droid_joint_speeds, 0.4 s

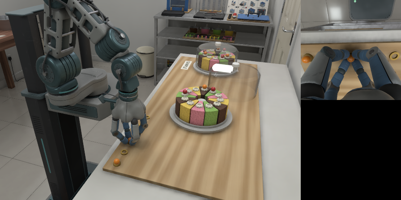R joints 95 -86 8 132 0 40 -53, 326 -211 32, 0 0 -100, 72 69 0, 15, tips 0 -18 158, 17 0 158, 0 16 158, -17 0 158. Torso joints 585. Base. Camera 622 -848 574, -29 82 -49, 94 33 0

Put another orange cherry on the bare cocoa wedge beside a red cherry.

[-0.01, 0.00, -0.09, -0.02, 0.00, 0.11, 0.01, 1.00, 0.000, 0.000, 0.000, 0.000, 0.000, 0.000, 0.000, 0.000, 0.000, 0.000, 0.000, 0.000, 0.000, 0.000, 0.000, 0.000]
